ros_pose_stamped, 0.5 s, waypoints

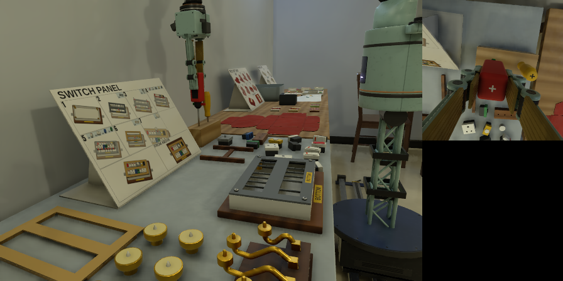R 742 533 240, 0 0 -100, -4 -100 0, 41. Base. Camera 284 1505 304, 38 -89 -26, -92 -38 -5
pose: {position: {x: 0.7421, y: 0.5333, z: 0.2399}, orientation: {x: 1.000, y: -0.022, z: 0.000, w: 0.001}}
gripper: {position: 0.0409}
base: {forward: 0.0000, left: 0.0000, turn_left: 0.000}

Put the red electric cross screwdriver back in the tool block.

pose: {position: {x: 0.7424, y: 0.5334, z: 0.1988}, orientation: {x: 1.000, y: -0.022, z: 0.000, w: 0.001}}
gripper: {position: 0.0316}
base: {forward: 0.0000, left: 0.0001, turn_left: 0.000}
